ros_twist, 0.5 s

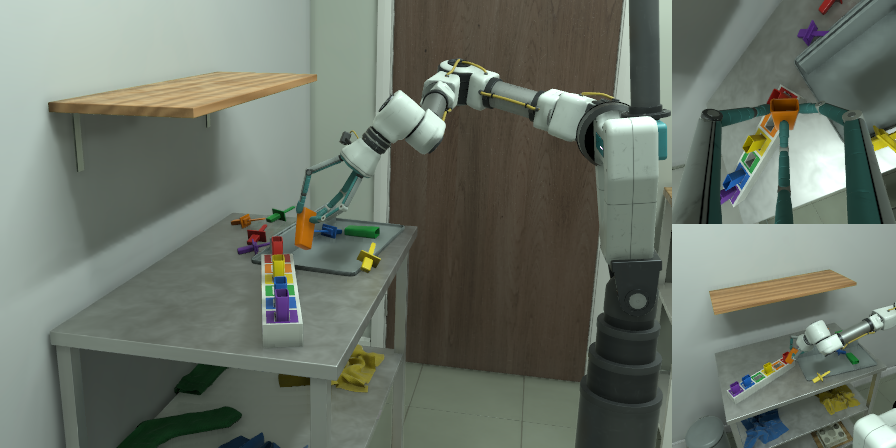R 672 -3 141, 63 9 -77, -74 -24 -63, 31, tips 0 -27 199, 25 15 199, -8 5 195. Base. Camera 292 1532 567, 20 -94 -27, -98 -21 1

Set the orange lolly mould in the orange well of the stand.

twist: {linear: {x: 0.045, y: 0.093, z: -0.008}, angular: {x: -0.78, y: -0.37, z: 1.05}}
gripper: {position: 0.016}
thumb: {thumb_x: 0.000, thumb_y: 0.000, thumb_z: 0.000}
index: {index_x: 0.000, index_y: 0.000, index_z: 0.000}
middle: {middle_x: 0.000, middle_y: 0.000, middle_z: 0.000}
cmd_vel: {linear: {x: 0.000, y: 0.000}, angular: {z: 0.000}}
